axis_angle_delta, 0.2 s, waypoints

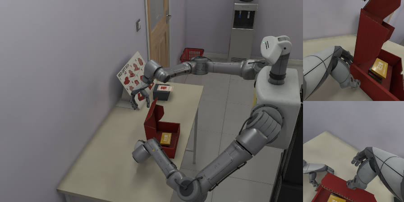R 717 -16 1134, -22 15 -96, 97 11 -21, 59, tips 12 13 134, 25 88 136, 6 89 135, -11 89 131. L 646 66 908, -32 -64 -70, -89 45 0, 61, tips 12 -12 134, 24 -89 135, 7 -90 135, -11 -90 131. Base. Camera 163 1231 2064, 31 -78 -55, -94 -34 -5

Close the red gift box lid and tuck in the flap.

right position: -1.8 -0.2 -1.5; rotation: -0.05 0.06 1.00 1.0; gripper: 5.9; thumb: 0.0 0.0 0.0; index: 0.0 0.0 0.0; middle: 0.0 0.0 0.0; ring: 0.0 0.0 0.0
left position: 0.0 0.0 0.0; gripper: 6.1; thumb: 0.0 0.0 0.0; index: 0.0 0.1 0.0; middle: 0.0 -0.1 0.0; ring: 0.0 0.0 0.0
base: 0.0 0.0 0.0
